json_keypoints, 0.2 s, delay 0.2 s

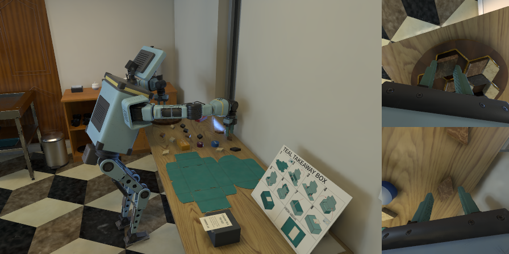R 642 -422 48, -1 0 -100, 93 37 0, 52. L 436 243 65, 0 1 -100, 72 -69 -1, 35. Base. Camera -517 -1827 880, 47 79 -40, 86 -51 0
{"right": {"points": [642.8, -422.3, 168.3, 609.0, -435.2, 48.4, 675.4, -408.5, 48.2]}, "left": {"points": [436.1, 241.7, 184.9, 455.7, 223.9, 64.7, 416.4, 261.8, 65.1]}, "base": [0.0, 0.0, 0.000]}

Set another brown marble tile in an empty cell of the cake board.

{"right": {"points": [642.6, -422.5, 168.1, 608.8, -435.4, 48.2, 675.2, -408.7, 48.0]}, "left": {"points": [437.3, 243.1, 183.6, 453.3, 228.8, 63.4, 420.4, 259.5, 63.8]}}
